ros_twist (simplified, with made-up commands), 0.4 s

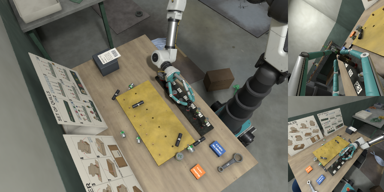R 356 -135 105, 14 99 -4, 1 -4 -100, 32, tips 0 -23 199, 19 11 200, -19 11 200. Base. Camera 765 130 946, -25 -43 -87, -82 57 -4

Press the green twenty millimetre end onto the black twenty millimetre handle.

twist: {linear: {x: 0.171, y: -0.002, z: 0.032}, angular: {x: -0.77, y: -0.42, z: 0.26}}
gripper: {position: 0.041}
thumb: {thumb_x: 0.000, thumb_y: 0.000, thumb_z: 0.000}
index: {index_x: 0.000, index_y: 0.000, index_z: 0.000}
middle: {middle_x: 0.000, middle_y: 0.000, middle_z: 0.000}
cmd_vel: {linear: {x: 0.000, y: 0.000}, angular: {z: 0.000}}
